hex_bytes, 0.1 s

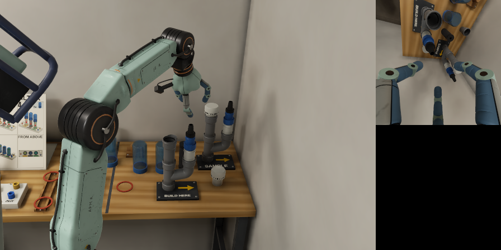R 37 527 1061, 21 91 35, 13 -39 91, 70, tips 0 -43 146, 36 24 147, -38 21 147. Base. Camera 896, 2 50 87, 100 -4 0

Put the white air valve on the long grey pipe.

76288279180D82076D740800800800800800800800800800800800800
